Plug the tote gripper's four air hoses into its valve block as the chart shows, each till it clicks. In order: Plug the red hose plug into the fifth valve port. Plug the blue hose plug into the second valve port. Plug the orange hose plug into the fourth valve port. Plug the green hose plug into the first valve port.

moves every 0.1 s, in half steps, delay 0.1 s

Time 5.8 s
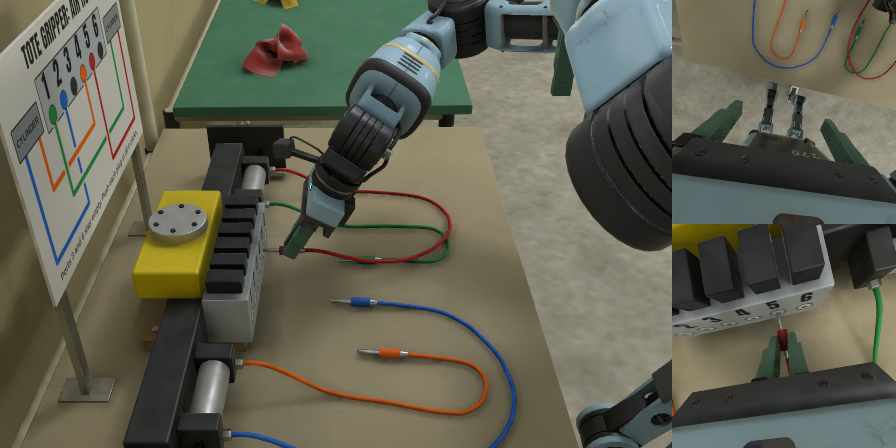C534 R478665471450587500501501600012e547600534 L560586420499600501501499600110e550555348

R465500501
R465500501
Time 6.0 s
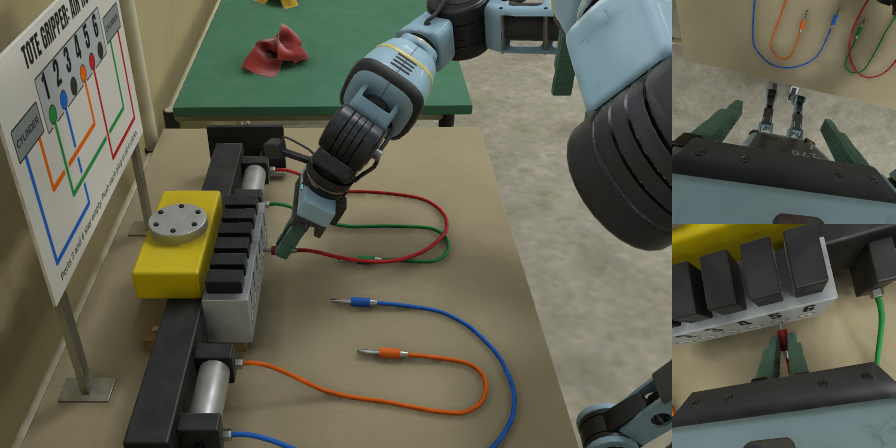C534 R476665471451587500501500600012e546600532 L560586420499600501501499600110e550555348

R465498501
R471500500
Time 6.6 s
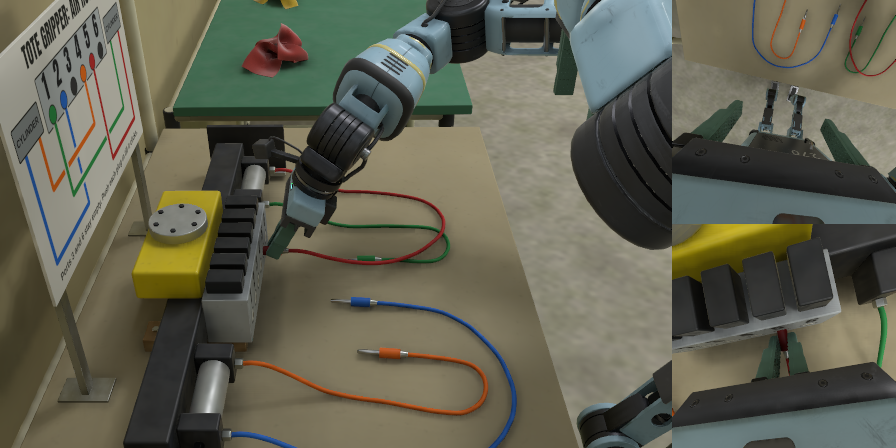C534 R473665471452588500501500600012e546600530 L560586420499600501501499600110e550555348

R503500501
R504500500
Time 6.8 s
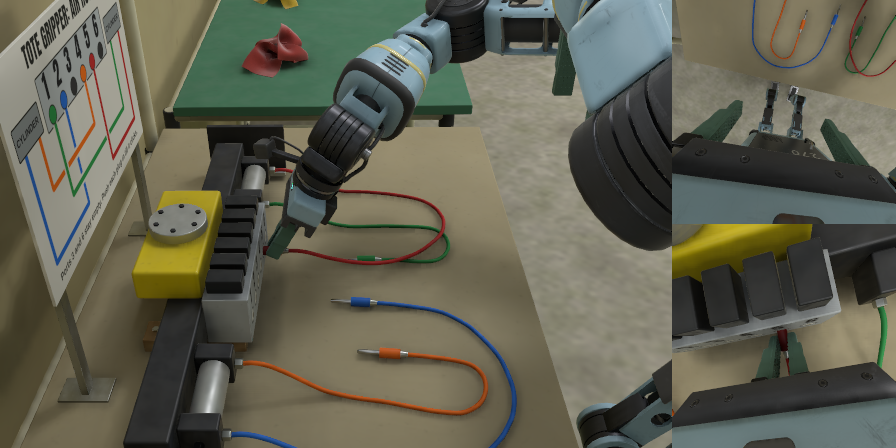C534 R473665471451587500501500600012e546600531 L560586420499600501501499600110e550555348

hold
hold
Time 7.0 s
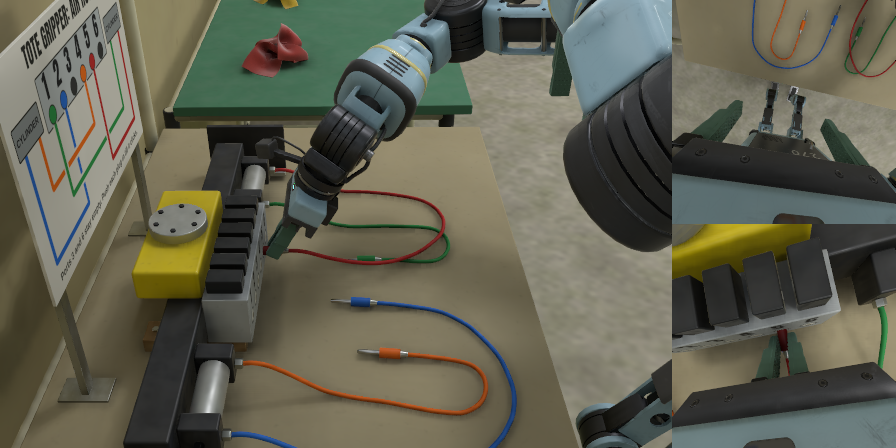C534 R473665471450586500501501600012e546601532 L560586420499600501501499600110e550555348

R504500498500500500516
hold
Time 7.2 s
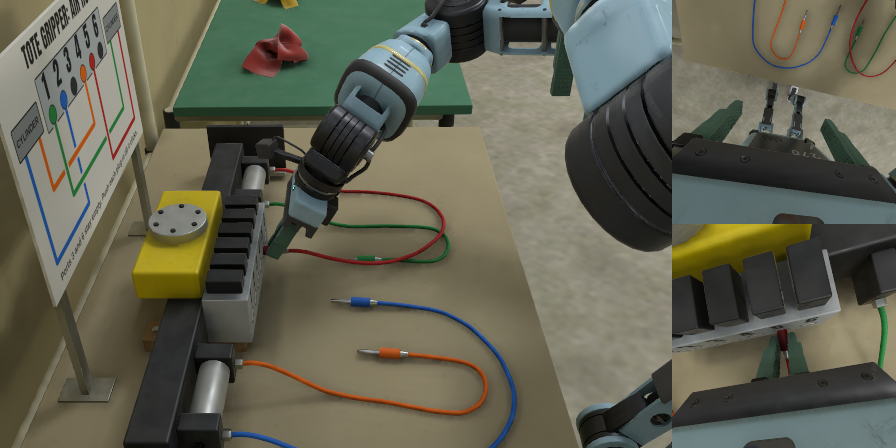C534 R473665471449586500501501600017e546601532 L560586420499600501501499600110e550555348

hold
hold
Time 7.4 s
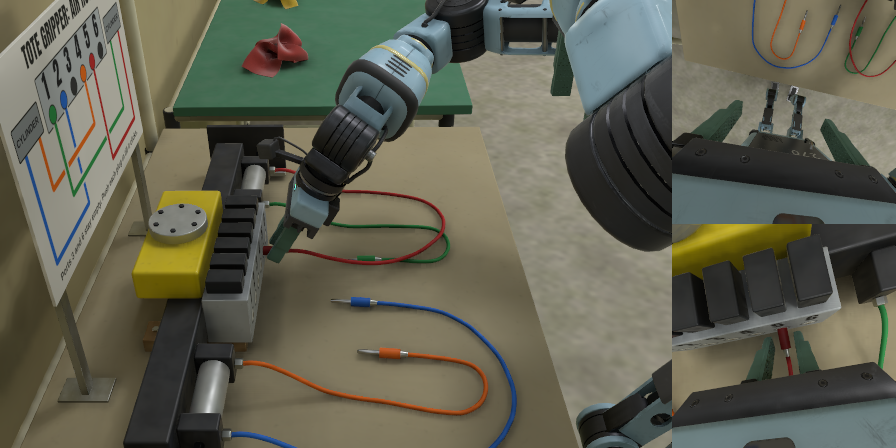C534 R474665471450586500501501600028e546601532 L560586420499600501501499600110e550555348

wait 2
R509474500
R521450497e504466514
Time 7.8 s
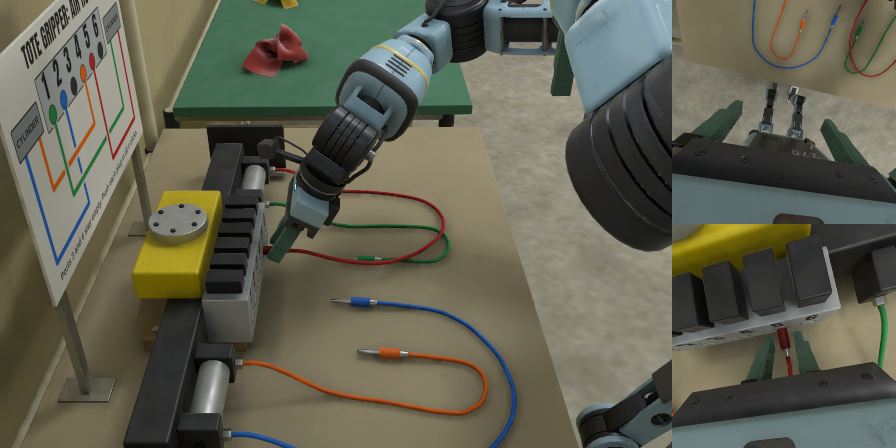C534 R474665471450586500501501600028e546601532 L560586420499600501501499600110e550555348

R543452483500502500500
R566468467500504500500
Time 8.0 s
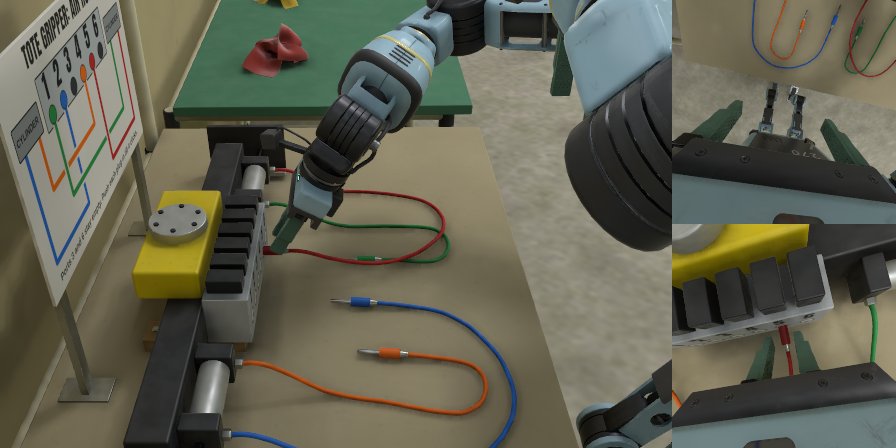C534 R477658470449586500501501600028e547595534 L560586420499600501501499600110e550555348

R579488457500506500500
R579498453500508500500
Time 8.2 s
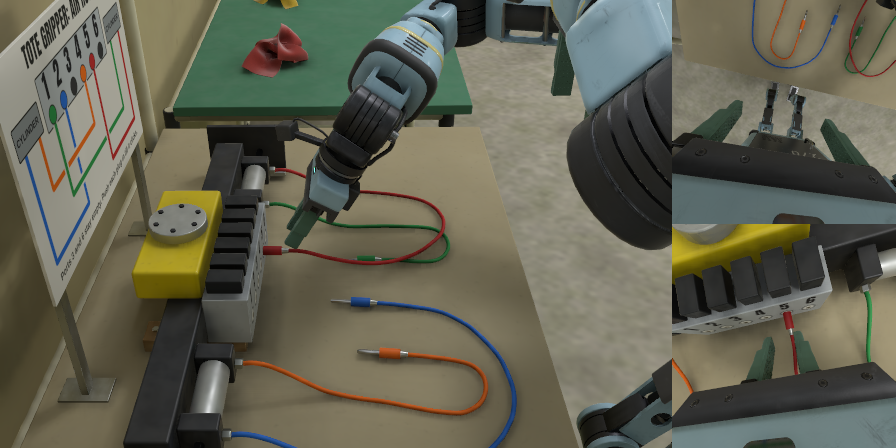C534 R485656466449586501503501600028e547595534 L560586420499600501501499600110e550555348

R581512452502508499500
R577518456502506499500
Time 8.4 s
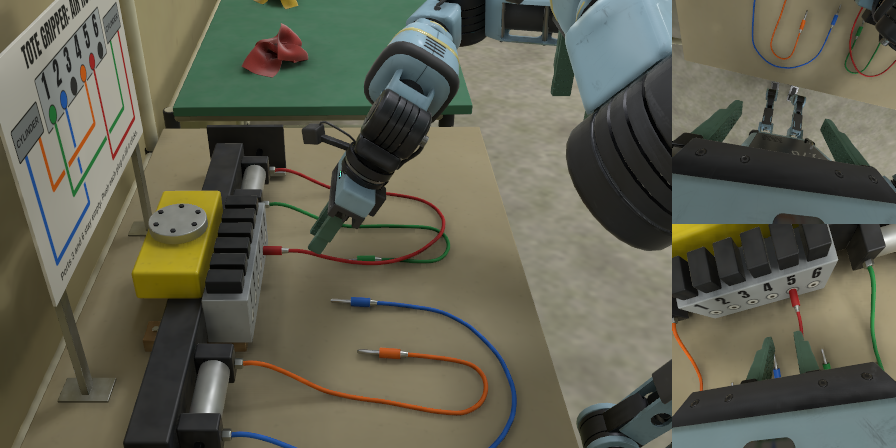C534 R494656460449586502506501600028e546595531 L560586420499600501501499600110e550555348

R562524463500504500500
R545528473
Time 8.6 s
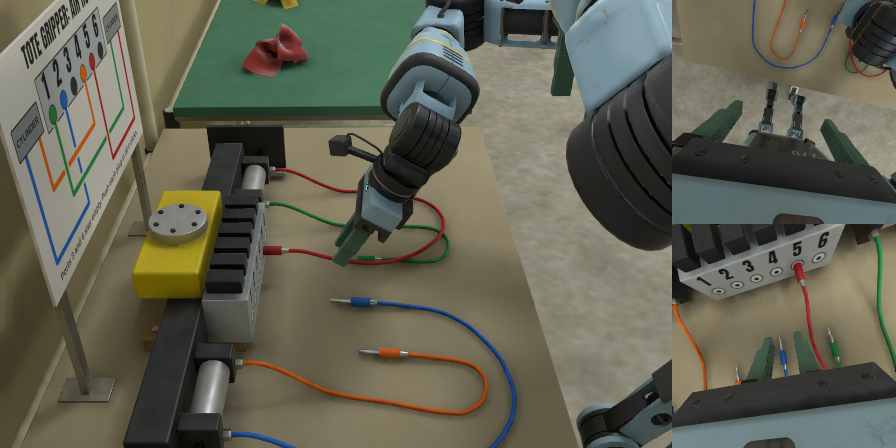C534 R502658456449586504508500600028e545597528 L560586420499600501501499600110e550555348

R523520487
R509506496
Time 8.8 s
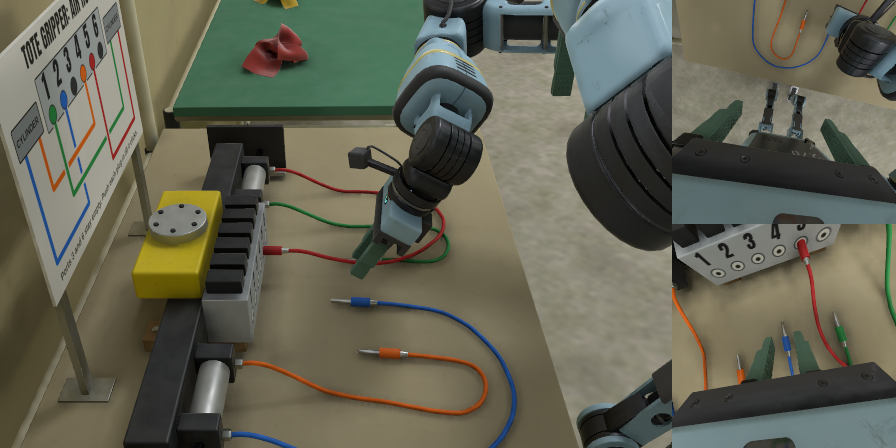C534 R506661453449586504509501600028e544599526 L560586420499600501501499600110e550555348

R502500499
hold
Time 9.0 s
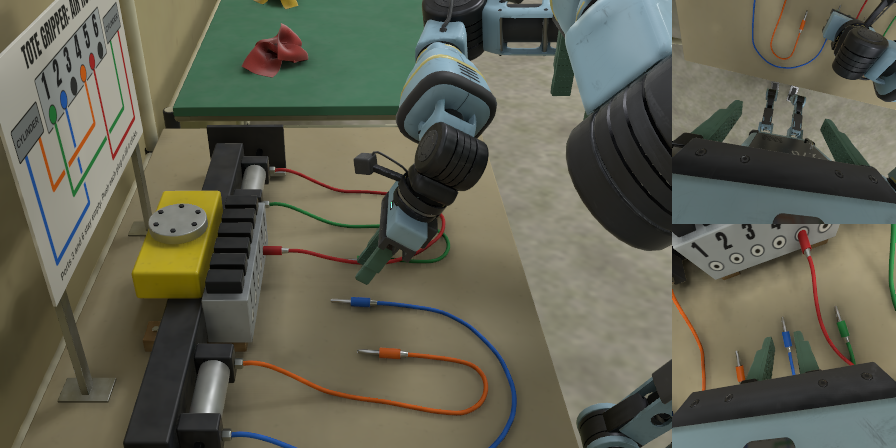C534 R507662453449586504509501600028e544599526 L560586420499600501501499600110e550555348

hold
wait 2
R496534500
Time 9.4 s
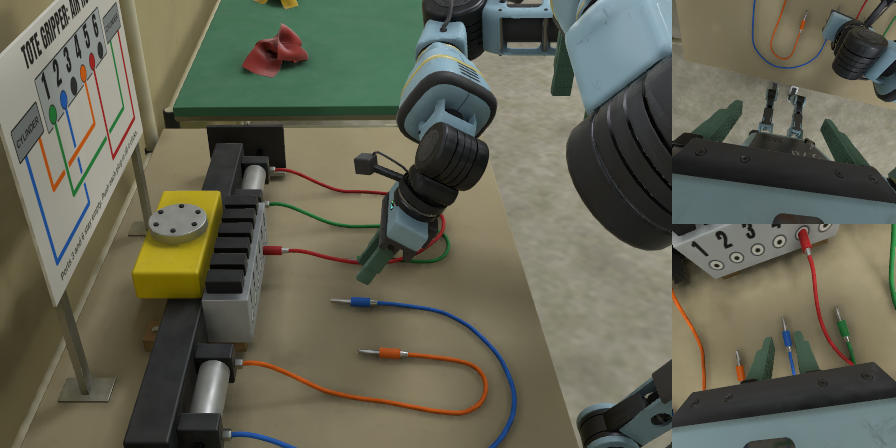C534 R507662453449586504509501600028e544599526 L560586420499600501501499600110e550555348

R494566501
R497568499
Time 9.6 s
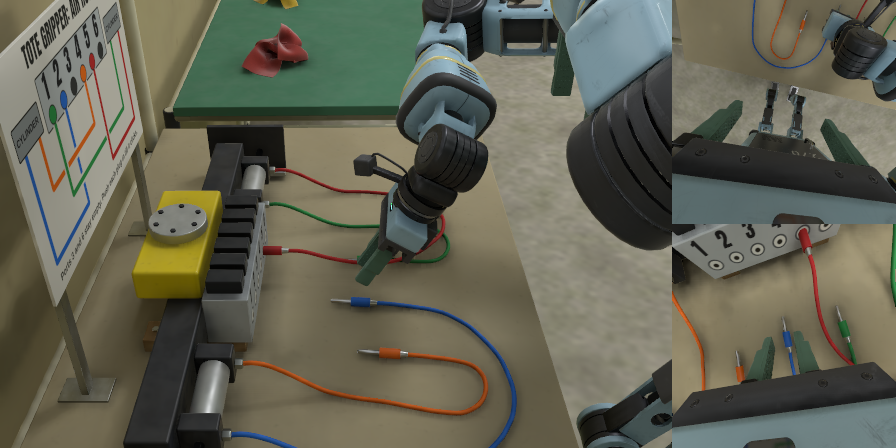C534 R506667453450586504509501600028e544603525 L560586420499600501501499600110e550555348

R500548500
R500528500
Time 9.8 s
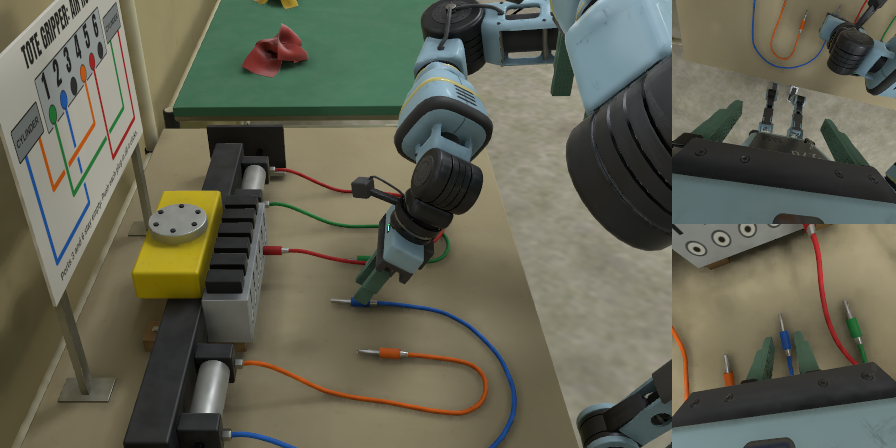C534 R506672453450586504509501600028e544605525 L560586420499600501501499600110e550555348

R500512500
hold
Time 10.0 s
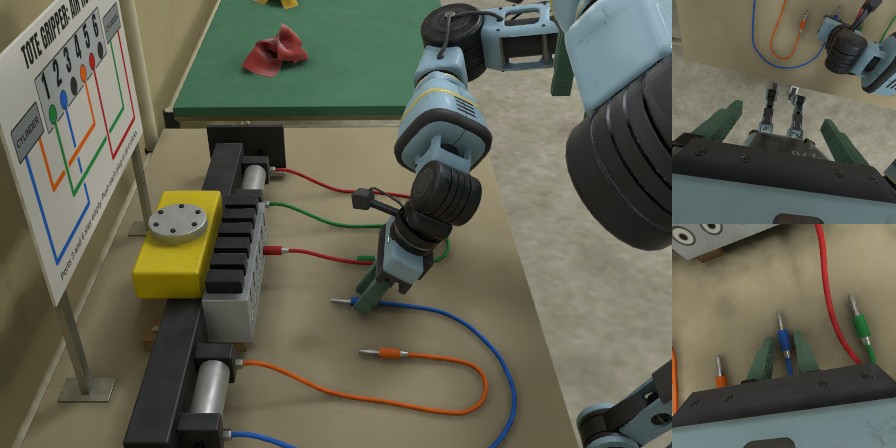C534 R506676453449586504509501600028e545607525 L560586420499600501501499600110e550555348

hold
R500500500500500500472
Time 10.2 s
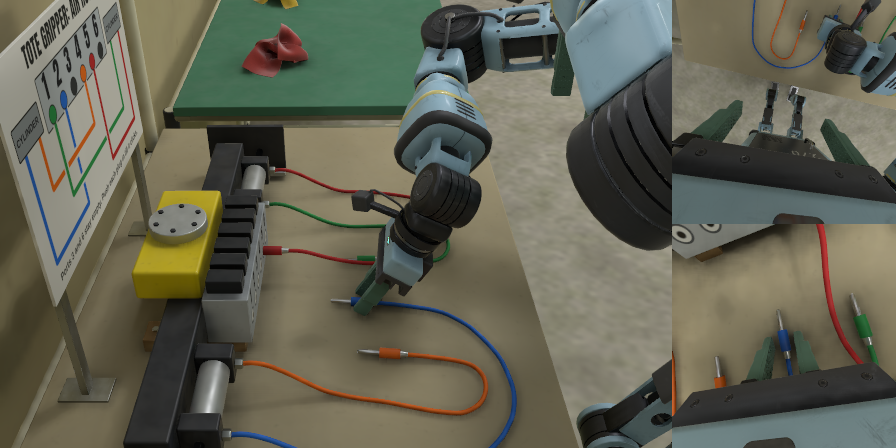C534 R506676453449586504509501600028e545607525 L560586420499600501501499600110e550555348

hold
hold
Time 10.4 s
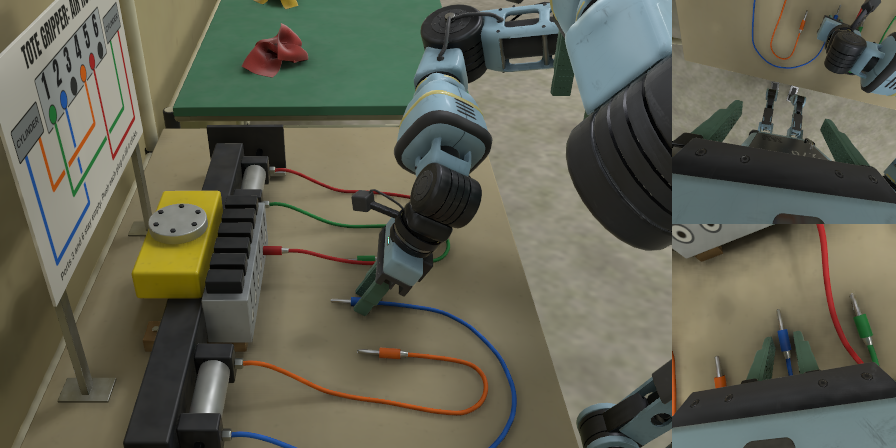C534 R506676453449586504509501600014e545607525 L560586420499600501501499600110e550555348

hold
hold
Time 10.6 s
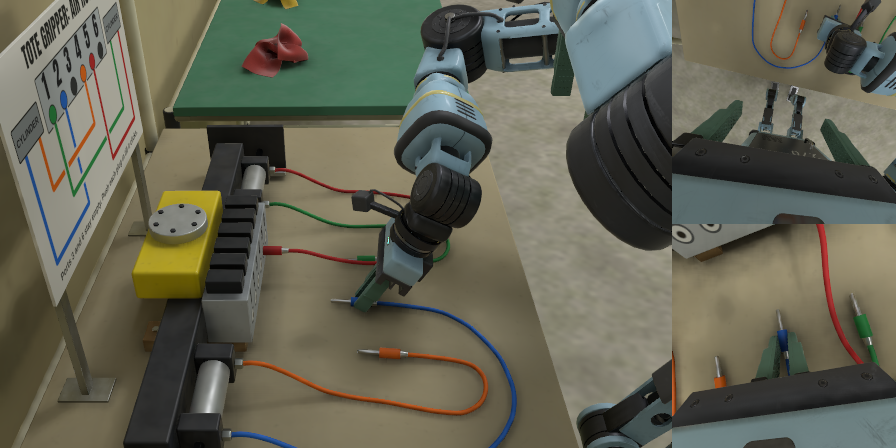C534 R506676453449586504509501600012e545607525 L560586420499600501501499600110e550555348

hold
R500476500
R499448498
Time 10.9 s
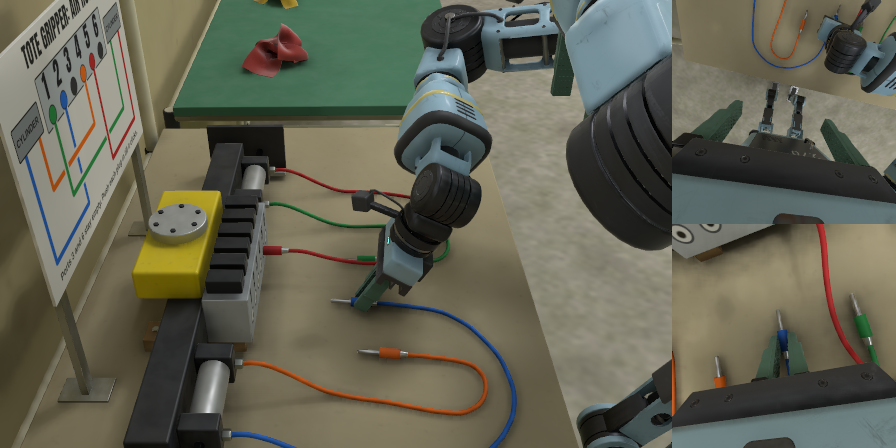C534 R506676453450586504509501600012e545606525 L560586420499600501501499600110e550555348

R494428496
R483426492499498498500
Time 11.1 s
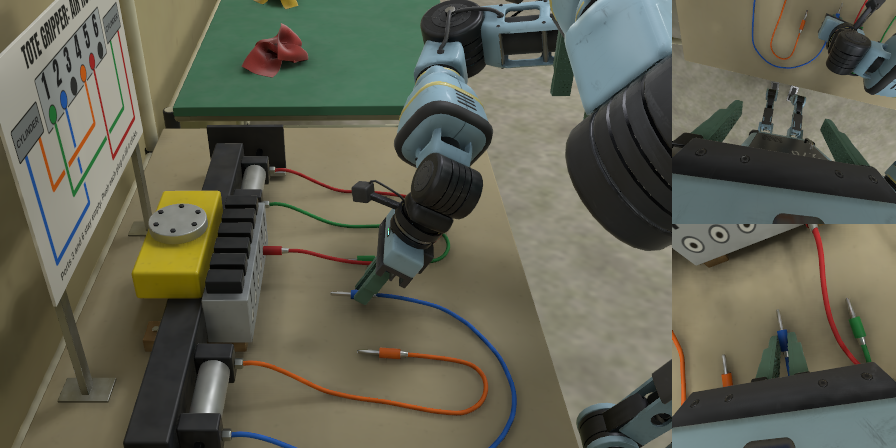C534 R506669453449586504509501600012e544602525 L560586420499600501501499600110e550555348

R457444478499494498500
R432474467500492500500
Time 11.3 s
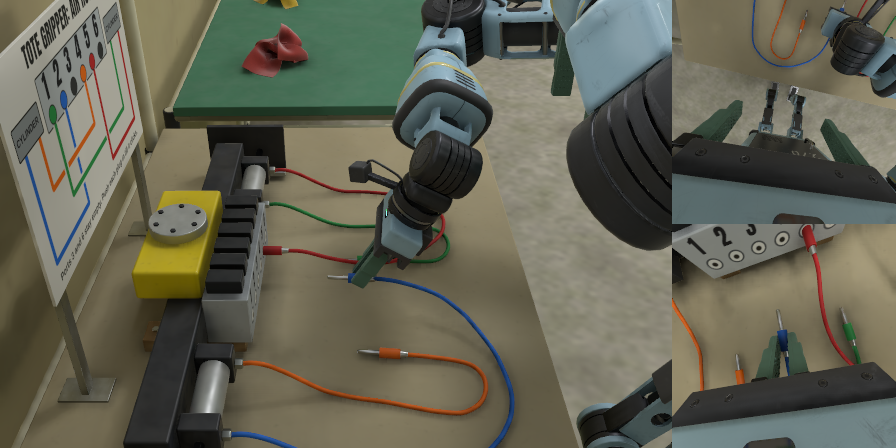C534 R504662452450586503508501600012e544599525 L560586420499600501501499600110e550555348

R423500461500492500500
R424514464501494502500
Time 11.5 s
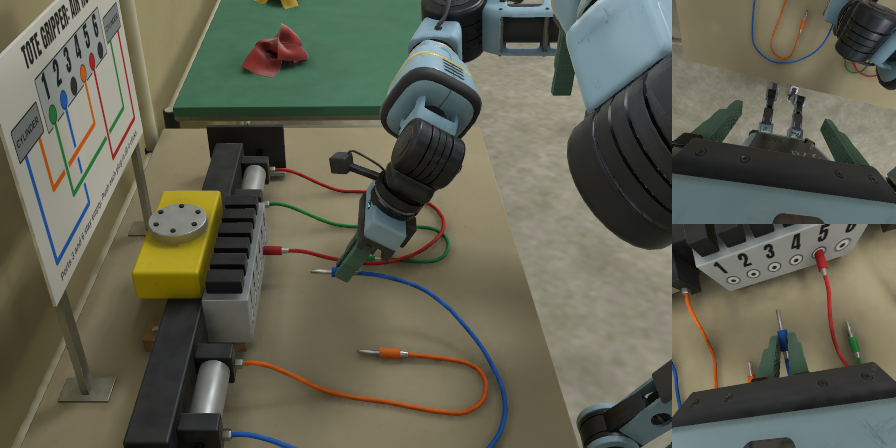C534 R497659449450587502505501600012e543598522 L560586420499600501501500600110e550555348

R442528478501496502500
R463534491
